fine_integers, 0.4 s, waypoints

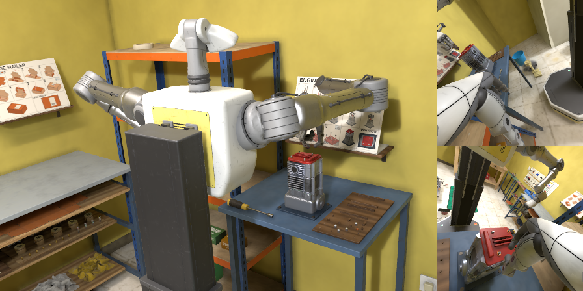R 627 -60 260, -4 1 -100, -68 74 3, 3, tips 17 36 123, 18 65 124, 7 47 79, -11 44 71. L 311 359 117, 0 0 -100, -30 95 0, 74, tips 9 10 133, 16 -112 134, 6 -47 81, -11 -43 72. Base. Camera -827 -788 817, 73 61 -31, 62 -78 -8
62742,-6041,26000,11258,-28946,-332,337,1731,3645,12258,1843,6539,12374,718,4666,7944,-1114,4374,7074,31102,35949,11657,-4774,31033,61,7363,874,1018,13296,1638,-11248,13418,621,-4682,8074,-1072,-4337,7189,0,0,0

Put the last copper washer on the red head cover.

63249,-5529,26982,11273,-28943,-313,394,1728,3636,12255,1864,6565,12475,714,4672,7962,-1116,4375,6993,31129,35938,11637,-4781,31039,53,7329,877,1037,13326,1661,-11262,13416,619,-4681,8065,-1070,-4338,7180,23,-10,-2
